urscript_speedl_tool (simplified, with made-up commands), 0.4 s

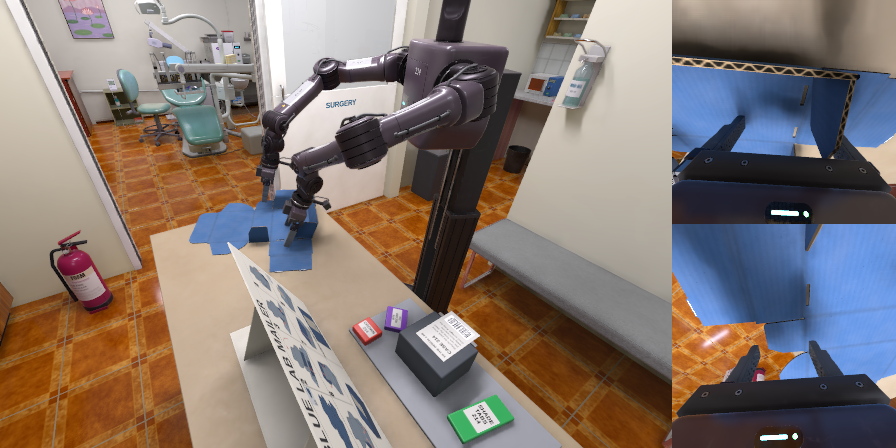R -266 590 1050, -22 97 -10, 12 -7 -99, 70. L -151 617 837, -38 92 -4, 12 0 -99, 110. Base. Camera 635, 1 57 82, 100 -2 0

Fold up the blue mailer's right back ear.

right: speedl(in_tool([0.007, 0.001, 0.065, 0.00, 0.00, 0.00]), a=5)
right: rq_move(93)
left: speedl(in_tool([0.005, 0.000, -0.001, 0.00, 0.00, 0.00]), a=5)
left: rq_move(0)
set_base([0.000, 0.000, 0.000])
